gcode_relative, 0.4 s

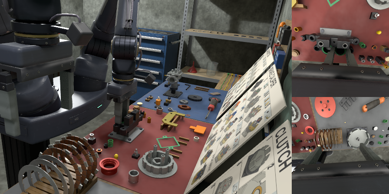R 378 -418 223, 0 0 -100, 1 -100 0, 110. L 338 -57 64, 0 0 -100, 0 -100 0, 31. Base. Camera 687 -714 411, -36 87 -34, 91 40 8

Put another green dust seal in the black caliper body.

T2 G91 G1 X-0.4 Y0.0 Z-0.9 A0.1 B0.1 C0.5 S45.9
